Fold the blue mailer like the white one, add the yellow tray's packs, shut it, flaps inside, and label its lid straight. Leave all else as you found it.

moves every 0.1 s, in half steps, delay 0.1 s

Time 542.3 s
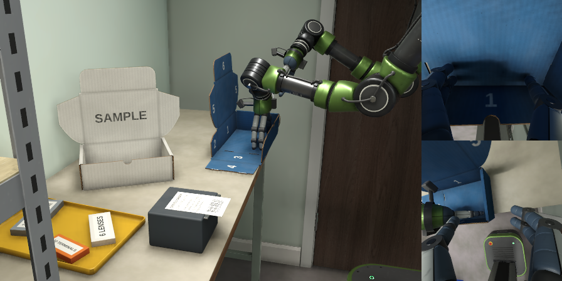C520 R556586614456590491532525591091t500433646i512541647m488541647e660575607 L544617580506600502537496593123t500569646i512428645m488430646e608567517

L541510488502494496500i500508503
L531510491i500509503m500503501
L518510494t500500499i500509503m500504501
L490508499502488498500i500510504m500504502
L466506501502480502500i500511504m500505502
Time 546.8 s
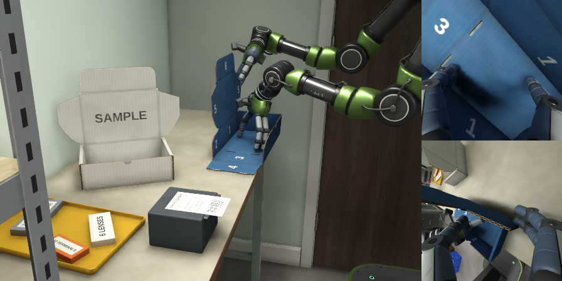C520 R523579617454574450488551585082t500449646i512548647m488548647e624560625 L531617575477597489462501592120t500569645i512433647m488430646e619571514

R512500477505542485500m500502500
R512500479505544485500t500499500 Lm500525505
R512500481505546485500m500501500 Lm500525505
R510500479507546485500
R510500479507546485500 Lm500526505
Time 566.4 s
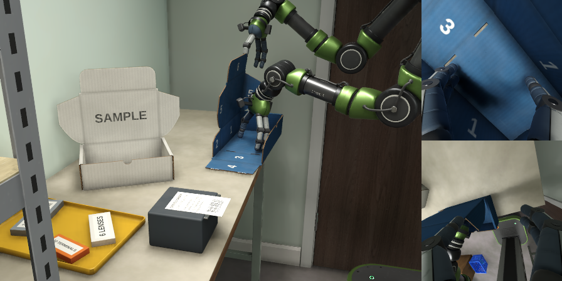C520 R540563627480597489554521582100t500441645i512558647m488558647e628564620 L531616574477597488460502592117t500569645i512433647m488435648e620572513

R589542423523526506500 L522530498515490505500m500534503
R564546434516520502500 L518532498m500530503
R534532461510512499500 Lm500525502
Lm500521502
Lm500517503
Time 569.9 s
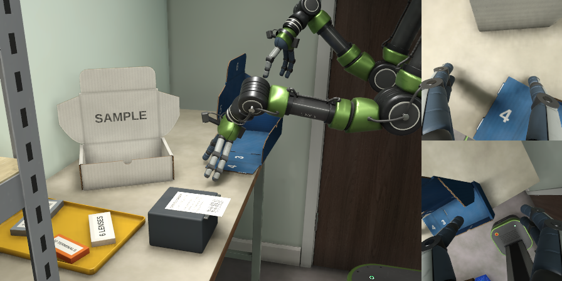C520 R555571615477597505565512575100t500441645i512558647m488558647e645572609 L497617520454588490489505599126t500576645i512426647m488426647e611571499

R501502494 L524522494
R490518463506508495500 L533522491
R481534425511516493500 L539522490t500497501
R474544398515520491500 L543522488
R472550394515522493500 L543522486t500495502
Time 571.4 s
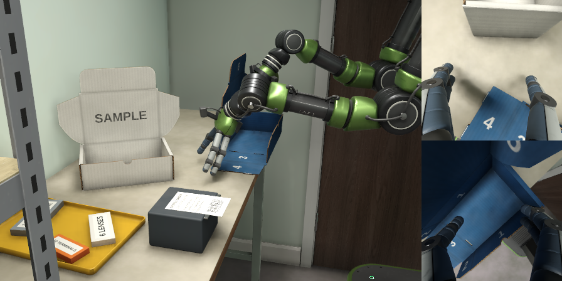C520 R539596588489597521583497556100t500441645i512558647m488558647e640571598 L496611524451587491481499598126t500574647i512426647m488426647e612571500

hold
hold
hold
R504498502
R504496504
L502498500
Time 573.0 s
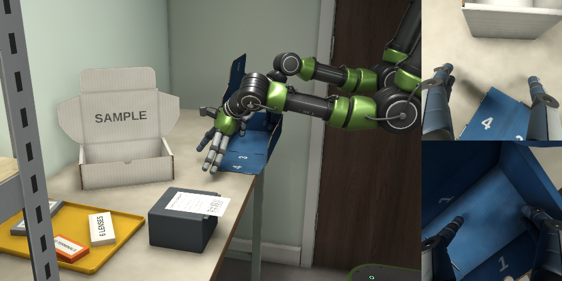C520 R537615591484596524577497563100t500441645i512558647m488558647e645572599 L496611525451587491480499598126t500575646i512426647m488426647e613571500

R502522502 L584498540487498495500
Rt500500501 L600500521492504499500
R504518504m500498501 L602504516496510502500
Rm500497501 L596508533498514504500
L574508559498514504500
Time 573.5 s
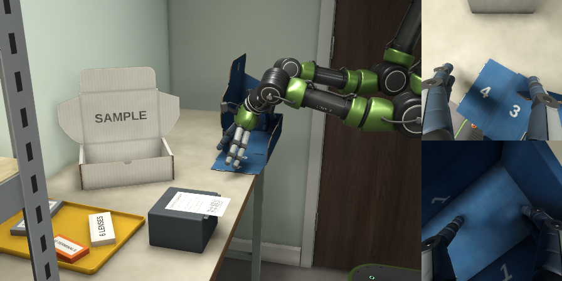C520 R536617591483596524577497563101t500441645i512558647m488560646e644572599 L515611532452587487482505598126t500575646i512426647m488426647e628575500

L550506580500512504500
Rt500499500m500496502 L518502585500512504500
L496500581500510504500
Rm500495502 L477498571500510502500
L469492559500508500500t500502499
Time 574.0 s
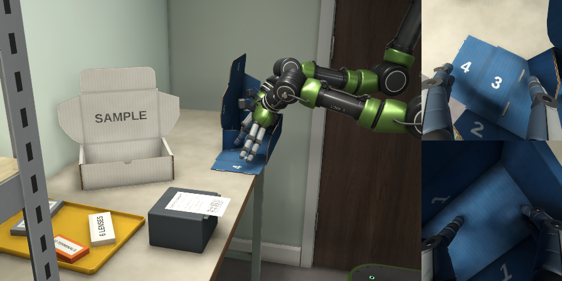C520 R536617591483596524577497563100t500441646i512558647m488560646e644572599 L522612547448585491491505599126t500574646i512426647m488426647e629575502

L487460535495506492500
Rm500494502 L515422509492500483500t500502499
L541398484490496475500
L557394466489494471500
Rt500499500m500493502 L573420445489494473500
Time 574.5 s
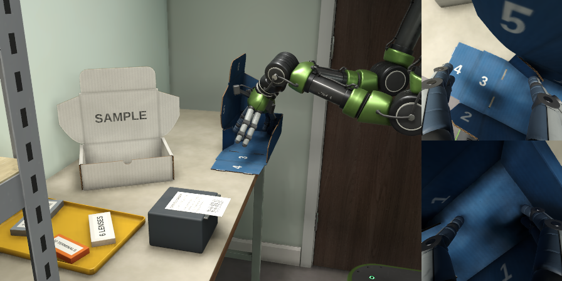C520 R536617591484596524577497563101t500441645i512558647m488560646e644572599 L523600552457589488494510599126t500576645i512426647m488426647e622573506

L585448428490494477500
L594474415490494479500t500499501
Rm500492502 L598486410492494483500
L596498408492494483500t500499500
L590514407493494485500
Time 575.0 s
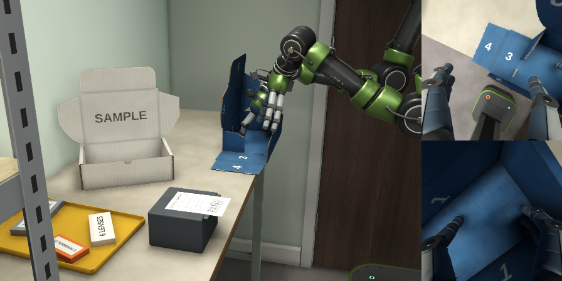C520 R536617591484596524577497563101t500441645i512558647m488559646e644572599 L542590535471594481492518598126t500575646i512426647m488426647e631575500

L572544409495496488500
Rm500492503 L547572419
Rm500491503 L506588441500500496500
L469584465502502496500
R504520502 L433560496503506492500
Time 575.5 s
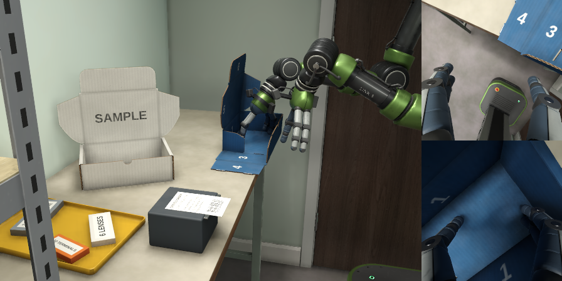C520 R537616591484596525578497563101t500441645i512558647m488559647e644572599 L552603518478595478491520598126t500575645i512426647m488426647e644576495

Rm500491502 L412534522507508485500
L410516547508512483500
L420512564510512481500
L446510584510514481500t500501500
Rm500490501 L473508593508514481500
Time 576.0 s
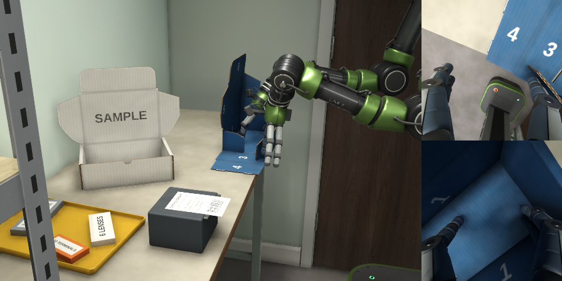C520 R536616591484596525578496563101t500441645i512558647m488559647e644572599 L536610526488598485501515599126t500574646i512426647m488426647e622574500

L503506590508512481500
L526506580506512483500
L544506562506512483500t500503499
Rt500500501 L551498545508510483500
Rm500489502 L537468525513498491500
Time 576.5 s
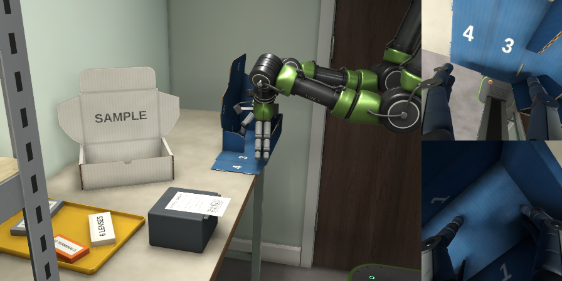C520 R536617591484596525577497563101t500441645i512558647m488559646e644572599 L538611543500600490512509599126t500575646i512426647m488426647e617572504

L517434508520486500500
L505416491527476505500
L504418484529476505500
Rm500489502 L503442486522482502500
Lt500499500
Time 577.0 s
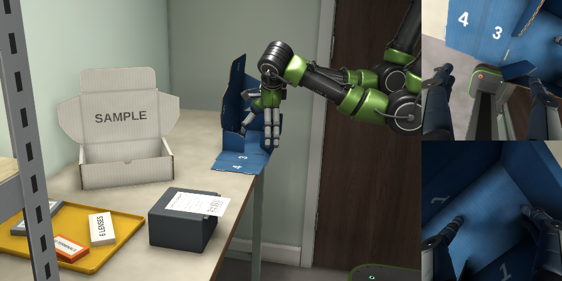C520 R537616591483596524577497563101t500441646i512558647m488559646e644572599 L542597544500600507500493600126t500576645i512426647m488426647e620573501

Rm500488502
Rt500501500 L500500500
hold
hold
Rt500501500
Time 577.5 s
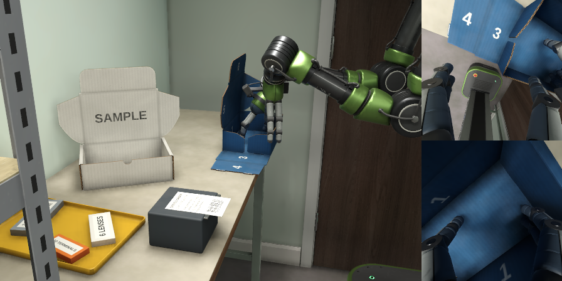C520 R536616591484596524577497563101t500441646i512558647m488559646e644572599 L542595543500599510498490599126t500575645i512426647m488426647e621573501

Rm500487502
Rt500501500 L498502500
hold
hold
hold
Rm500486502 L497506464514496501500t500495500i500504500m500504500
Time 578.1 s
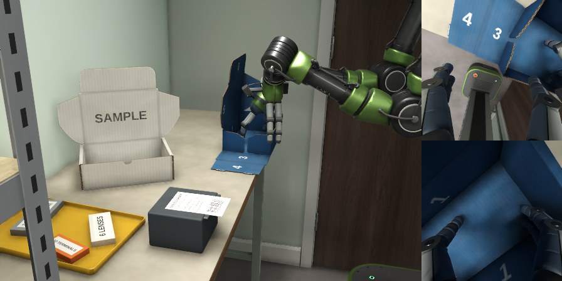C520 R536617591484596525577497563101t500440645i512558647m488559646e644572599 L542596543500599510498490599126t500575645i512426647m488426647e620573501

L493512426530492503500t500488500i500512500m500512500
L492518398541488504500t500488500
Rt500502501m500486503 L494524396543486504500t500489500i500510499m500510499
L499536410541484506500t500497501i500501500m500501500
L503548427539482506500t500488501i500508501m500508501
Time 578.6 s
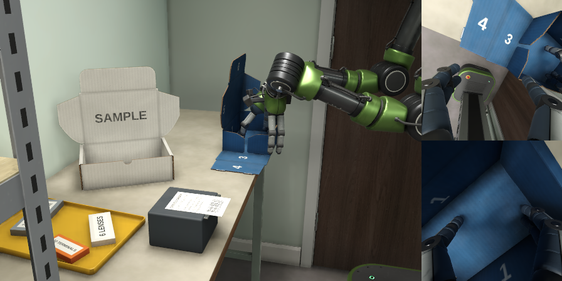C520 R536617591484596525577497563101t500441645i512558647m488559646e644572599 L541599527496594533491466594104t500561646i512439647m488440647e628575495

L511560445537478509500t500498500i500501500m500501500
Rm500485502 L514568454535476509500t500490501i500508501m500508501
L514572460535474509500t500504499i500500499m500499499
L514574462535474509500i500499499m500499499
Rt500502500m500485502 L514580462535474509500
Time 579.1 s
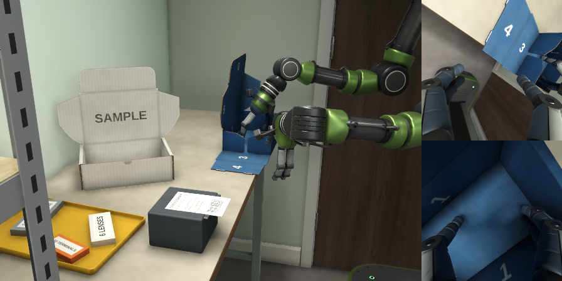C520 R537616591484596525577497563101t500440646i512558647m488559647e644572599 L543612516483581557480441578094t500555647i512444647m488444647e639576494

L513588465533476509500
L509600473527482507500
Rt500503501 L498604484519490506500
L474586504511496505500
Rm500484502 L456554518
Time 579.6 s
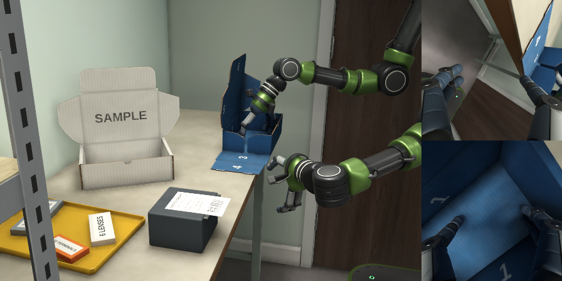C520 R537616591484596525578496563101t500440645i512558647m488559647e644572599 L544632510470565570474424560100t500559646i512442647m488442647e636576492

L458500520498500500500
L473452515494500497500
L483420514491500491500
Rt500503501 L482408518490496483500
L484414526493488473500t500505499
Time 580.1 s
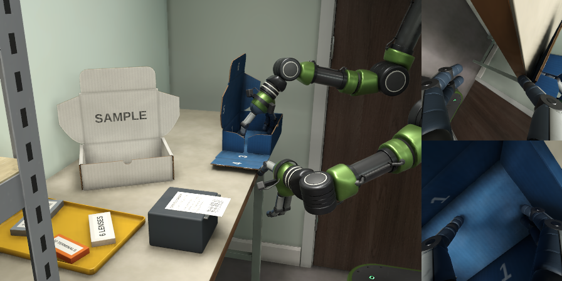C520 R537616591484595525578497563100t500440645i512558647m488558647e644572599 L537628513472567568473426562096t500555646i512442647m488442647e635576493

L493428531499480464500t500505499
L501438534502476460500t500506499
Rm500486501 L505446536504474457500t500507499
Rm500487501 L506452538508472457500
L506458542512472459500t500504499
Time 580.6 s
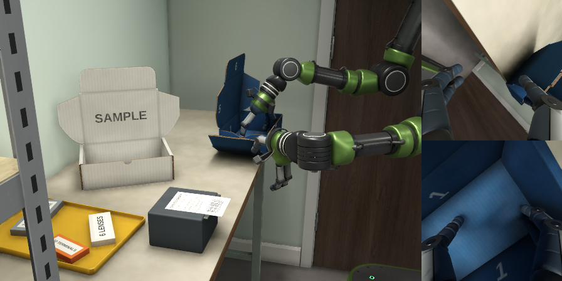C520 R536616591484595525578497563099t500441646i512558647m488556647e644572599 L537614519481574565446437556101t500560646i512442647m488442647e640576495

L506462546516472462500
Rt500504500m500488502 L503468548521474466500t500501499
L503472552523474470500
L501476552525474469500t500500499
Rm500488502 L501478554527472471500t500500501
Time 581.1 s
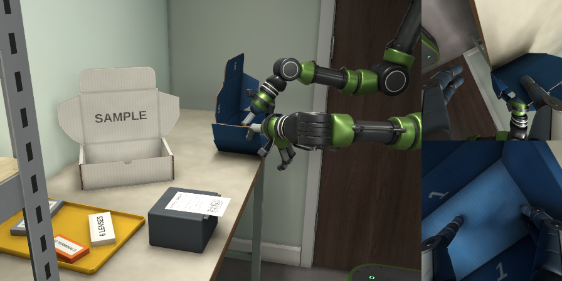C520 R536616591484596525578497563099t500441645i512558647m488557646e644572599 L538606529487569572421449535102t500561645i512442647m488442647e645576496

Rm500488502 L501480556528472473500
Rt500503501m500489502 L502484560528470475500t500500501
L502486564528468479500t500499500
L504494568529464485500
L504498566527464491500t500499500
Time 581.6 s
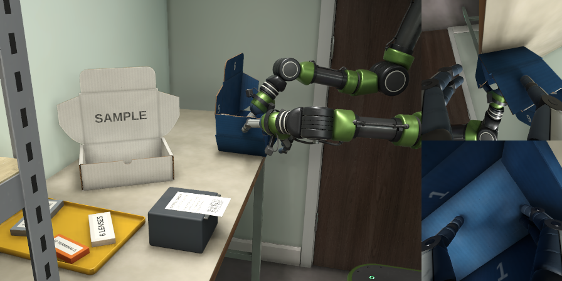C520 R536616591484596525578497563099t500441645i512558647m488557646e644572599 L538602542482555581408462506101t500560645i512442647m488442647e652576495

L505502548518474496500t500499500
Rt500503501m500490503
Lt500498500
hold
Rm500491502
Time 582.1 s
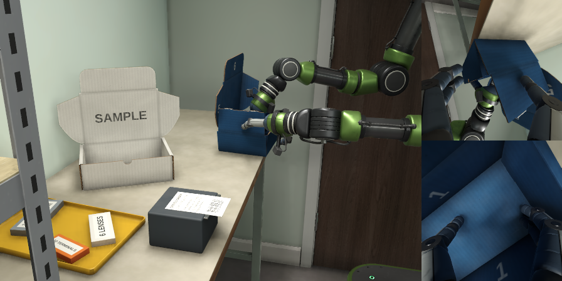C520 R536616591484595525578496563099t500441646i512558647m488557647e644572599 L538602549471547583407464488101t500560645i512442647m488442647e656575494

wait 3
L500500504
Rt500502501m500492502 Lt500498501
hold
hold
Rm500492501
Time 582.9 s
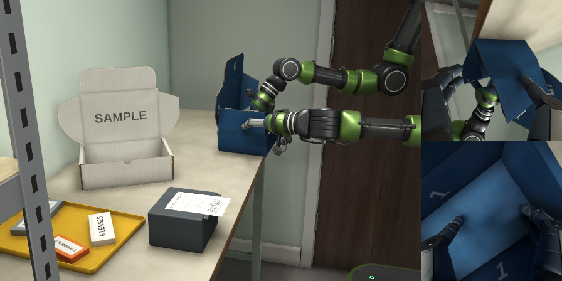C520 R536616591484596525578497563099t500441646i512558647m488557647e644572599 L538602550471547583407464488100t500559646i512442647m488442647e656575494

Rt500502500
Rm500493501
R504522504 L491498507498508498500t500499500
R504526504t500502500 L475494516496522496500
R504528504 L468490525490534497500
Rm500493502 L477488532482538500500
Rt500501501m500493502 L491492537474538504500
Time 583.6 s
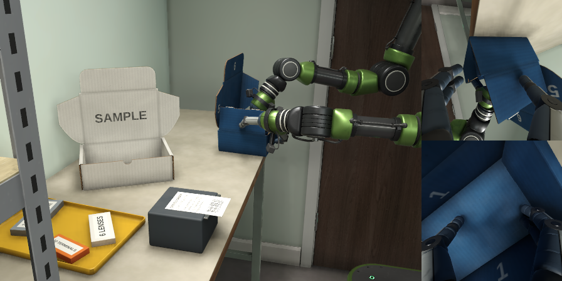C520 R536617591484595525578497563099t500442645i512558647m488558646e644572599 L535601552483551584406465502099t500558646i512442647m488442647e645576495

Rm500493502 L502498544468536505500t500501500
L506508544466536503500
L506516540466534501500
R506528503t500499500 L503524528464532499500t500499500
L499526514462530500500
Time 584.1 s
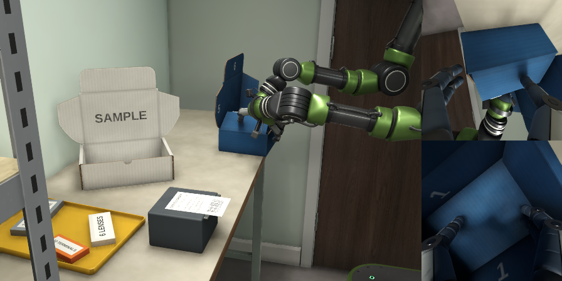C520 R536616591483595525578497563099t500442646i512558647m488558646e644572599 L536602560502569573412467534101t500560645i512442647m488442647e633576498

L496524502462530502500t500498500
Rt500499500 L491520495462528504500
L493518493460526506500
L497518492458522506500
Rm500493503 L501518494457518508500t500498501
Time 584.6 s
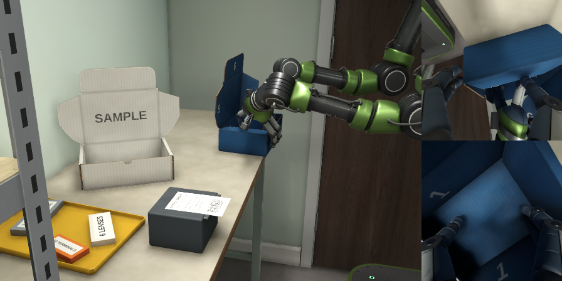C520 R536616591484596525578497563099t500442646i512558647m488558646e644572599 L535607559512586549422478559101t500560645i512442647m488442647e624574501

L508518495457514510500
Rt500498500 L514520495457510514500t500497501
Rm500494502 L516520494457508516500
L516516494456506518500t500496501
L512512495456506518500t500496501
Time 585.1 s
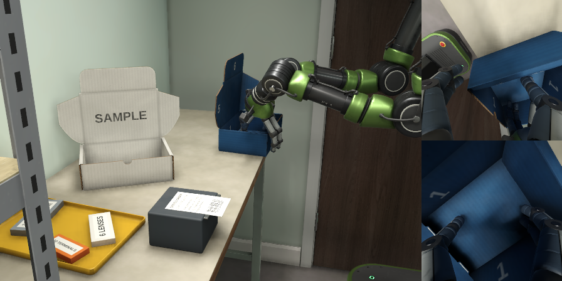C520 R536616591484596525578497563099t500442646i512558647m488557647e644572599 L537611557506598518430491571101t500560645i512442647m488442647e625574503

L510510495465506515500t500496501
Rt500498500 L504506496479504508500t500496500
hold
Rm500495502
hold
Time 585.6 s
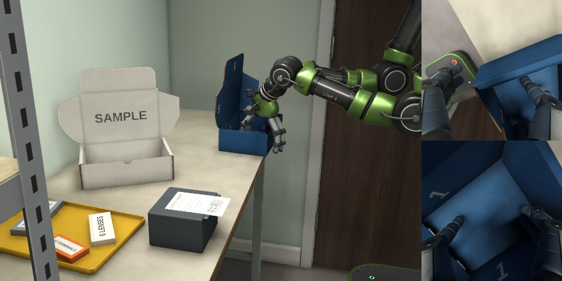C520 R536616591484596525578497563099t500441646i512558647m488557647e644572599 L539612556498600499433500574099t500559645i512442647m488442647e626574505

Rt500497500
L500502500498498500500
L501512494486502505500
Rm500496502 L503520488473504513500t500498501
L502524482469506515500
L500520480475506514500
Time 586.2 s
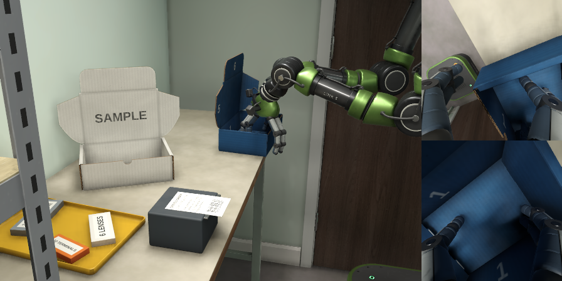C520 R536616591484596525578497563099t500441646i512558647m488557647e644572599 L539614554494599490434503575099t500558645i512442647m488442647e628574505

L496512476485504509500
L492504477
L489502473
Rm500497502 L485500469
L485500469
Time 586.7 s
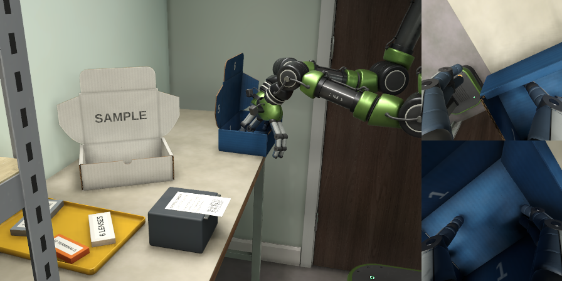C520 R536616591484596525578496563100t500440646i512558647m488556647e643572599 L539615551488598482437506577104t500563645i512442647m488442647e629575504

Rm500499501 L483498467t500491502
Lt500489502
Rm500501501 Lt500486502
Lt500484503
Rt500500499 L484500477t500482503
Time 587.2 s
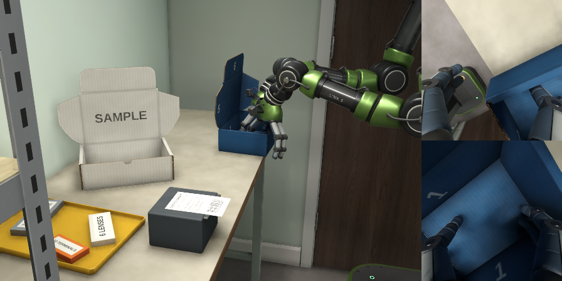C520 R537616591485596525578496563100t500439645i512558647m488555647e643572599 L539615549488598483440507580108t500567644i512442647m488442647e629575503

Rm500502502 Lt500480503
Rt500501500m500503502 Lt500479503
Rm500503501 Lt500477503
Lt500476503
Rm500503501 Lt500475503
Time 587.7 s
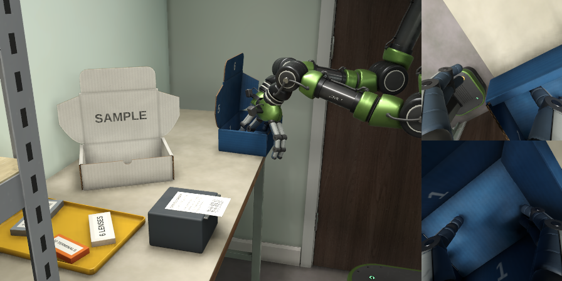C520 R536616591485596525578496563099t500441645i512558647m488557647e643572599 L538615549488598483440507580107t500566644i512442647m488442647e629575503

Lt500474503
Rm500503501 Lt500474503
Lt500473503
L488500477t500472503
Rt500500501m500504501
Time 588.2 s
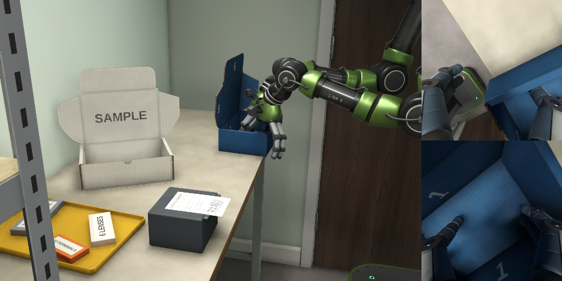C520 R536616591485596525578496563099t500441645i512558647m488557647e643572599 L538615549488598483440506580104t500563645i512442647m488442647e629575503

L487494473t500472502
L487490471t500471502
L487488467
L492492475
Rt500498500 L489492473
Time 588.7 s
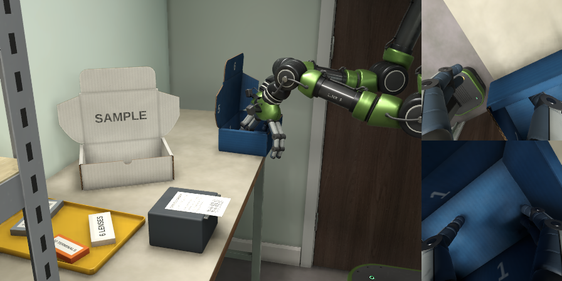C520 R536616591484596524578497563099t500442646i512558647m488558647e643572599 L537614547488598483439507579097t500556646i512442647m488442647e629575503

Rt500498500 L489492471t500479500
Rt500498500
Rm500504500 L487494473t500479500
hold
Rm500505500 Lt500478501
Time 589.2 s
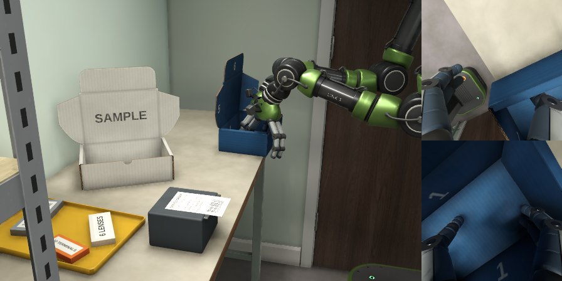C520 R536616591484596524578497563100t500441646i512558647m488557647e643572599 L537614546489598482440508579099t500558646i512442647m488442647e629575503

Rt500499500 Lt500479501
hold
Rm500506501 L488498479
L490506483
L491514485
Rt500500499 L491522485
Rm500507500 L492526483t500481500
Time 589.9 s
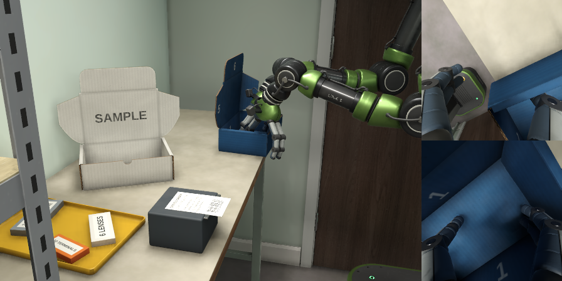C520 R536616591484596525578497563100t500441646i512558647m488557647e643572599 L537614547487598483439506579097t500556646i512442647m488442647e629575503

L492530481t500482501
L494530478t500484501
Rm500507500 Lt500485501
Lt500486502
Rt500500501 Lt500486502
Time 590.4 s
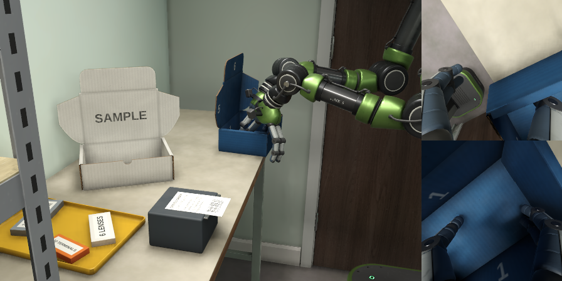C520 R536617591485596525578496562100t500441645i512558647m488557647e643571598 L537616547486598484438503579096t500556645i512442647m488442647e631575502

Rm500508500 Lt500487502
hold
L492516483t500490503i500498500m500498500
L495514488493490495500t500497504i500492500m500492500
L498512496t500499504
L500508502t500500503
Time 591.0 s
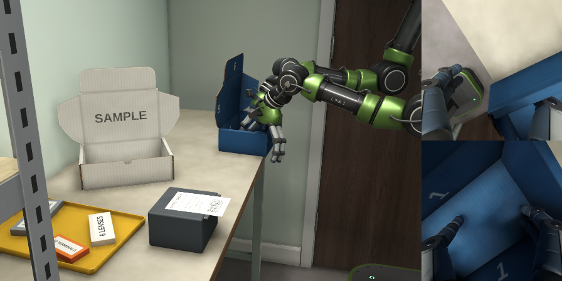C520 R536616591484596525578497563100t500441646i512558647m488557647e643572599 L537616547486598484438503578103t500558647i512437647m488438647e631575502

Rm500508499 L501502508t500501502
Rm500508499 L503488512498492496500t500502501
L505472512504494496500t500503500
L505450508518496498500t500504499
Rt500497500m500506500 L502438502530498501500t500505497
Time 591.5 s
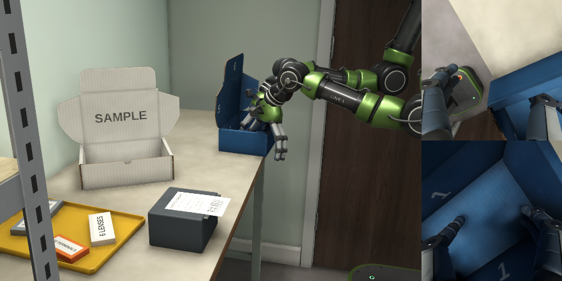C520 R536616591483596524578497563099t500443646i512558647m488560646e644572599 L538613548488598485435504576110t500561649i512434647m488434647e630575503

L499436494538500500500t500505497
Rt500496500m500505500 L495442488540502500500
L490458477534502501500
Rt500496499 L485472469526502502500
Rt500496499 L488486475
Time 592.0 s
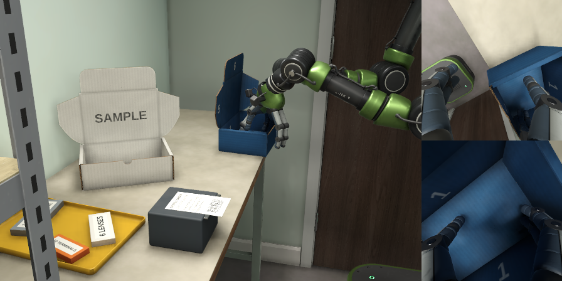C520 R536616591484596524578497563099t500442646i512558647m488559646e644572599 L537601546487599511436483575115t500567646i512434647m488434647e633576499

Rt500496499 L493494487506502501500
hold
Rt500496500
Rt500496500m500505501
hold
L500506502
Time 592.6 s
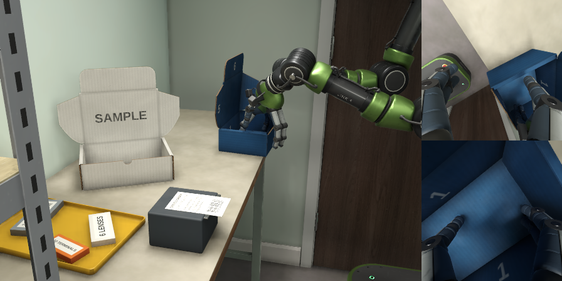C520 R536616591484596525578497563100t500441646i512558647m488558646e643572599 L536600544486598516437479574115t500567646i512434647m488434647e633576499

L498514500
L500524498500498498500
Rm500505500 L502528496
L504530496
L504530496500500500500
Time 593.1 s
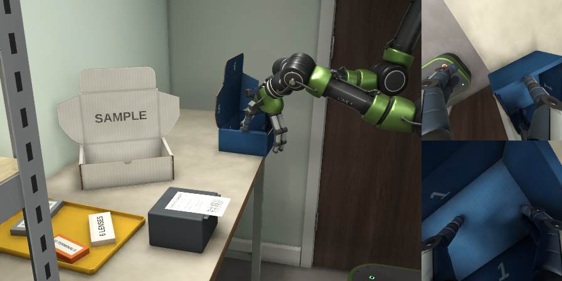C520 R536616591484596525578497563100t500441646i512558647m488558647e643572599 L536604543486598516436479574117t500568645i512434647m488434647e635576498

L504532496
Rm500505500 L504536496
L504536496t500495502
Lt500492503
Lt500490504
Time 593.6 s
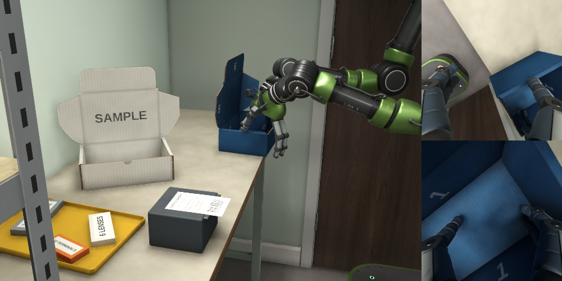C520 R536616591484595525578497563101t500439646i512558647m488558647e643572599 L537606542483597519437474573124t500575642i512434647m488434647e638576497

Rt500499499 Lt500487505
Lt500485505
Rm500506500 Lt500483505
Rt500500501 Lt500482506
L502534500t500481506
L504540500t500480506
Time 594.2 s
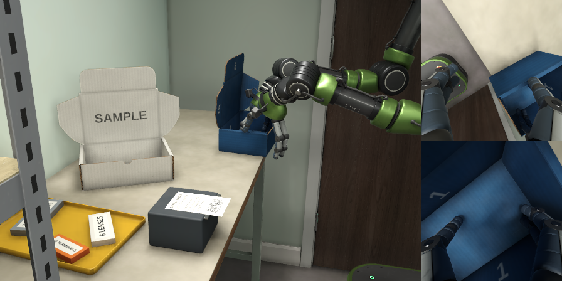C520 R536617591484595525578496563101t500440645i512558647m488558646e643572599 L537606542482596520437473573122t500574643i512434647m488434647e639576497

Rt500501500 L506542499t500479506
Lt500478506
Lt500476506
Rt500502500m500506500 Lt500475506
Lt500473507
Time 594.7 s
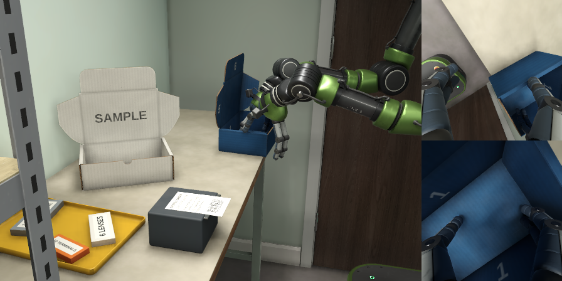C520 R536617591484595525578496563101t500440645i512558647m488558646e643572599 L537607542480596522437471572122t500573643i512434647m488434647e640576497

Lt500472507
L502528500t500471507
Rt500502501 L498508504t500470506
L497492506t500470506
Rt500503501 L495480509t500471505
L499480510
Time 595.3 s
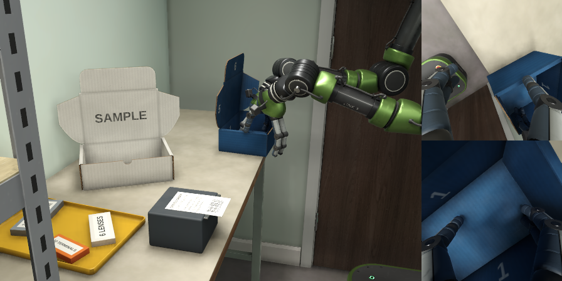C520 R536617591484596525578497563101t500441645i512558647m488559646e643572599 L536603543483597519437474573107t500558648i512434647m488434647e637576497

L501486510t500484502
Rm500504501 L503496510t500493501
L503504508t500501500
Rm500503501 L504514504t500507499
L504524500t500511498
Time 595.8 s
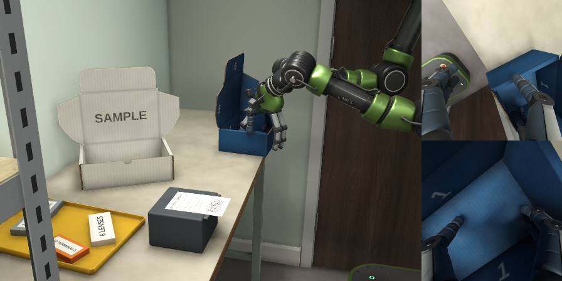C520 R536617591484595525578497563100t500441645i512558647m488559646e643572599 L536602544486598517436478574096t500547649i512434647m488434647e634576498

L506532499t500514498
Rm500503501 L504538500t500515497
Rm500503501 L504542500t500514497
Rt500502501 L504544500t500510498
Rm500503501 L504542500t500507499
